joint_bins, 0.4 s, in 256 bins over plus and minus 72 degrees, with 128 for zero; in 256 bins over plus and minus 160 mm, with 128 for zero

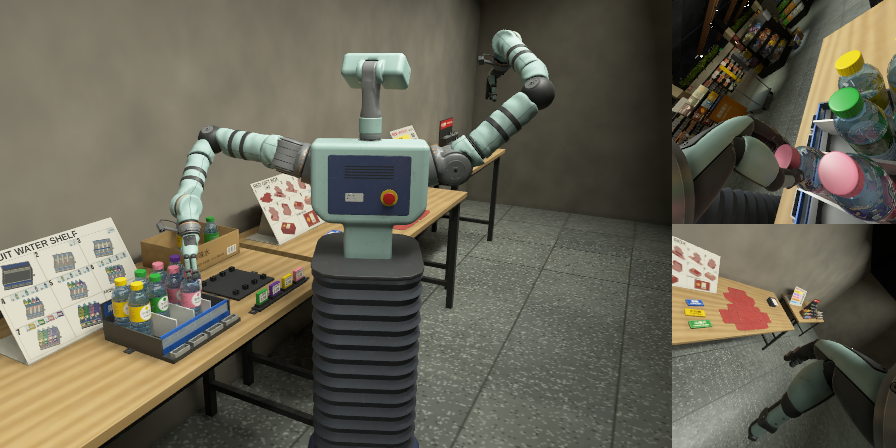R joints 7 130 22 86 152 -94 41, 381 -410 612, 0 0 -100, 100 0 0, 81, tips 13 -10 103, 18 89 104, 3 90 105. L joints 78 77 143 122 -107 -29 58, -170 496 157, -3 -1 -100, 91 42 -3, 20, tips 13 -20 105, 18 -54 105, 3 -51 106. Torso joints 375. Base. Camera -1565 -8 759, 95 6 -30, 7 -100 0

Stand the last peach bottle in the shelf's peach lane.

128 128 128 128 128 128 128 255 128 128 128 128 128 128 128 128 128 130 128 125 129 128 127 127 17 128 128 128 128 128 128 128 128 128 128 128 128 128
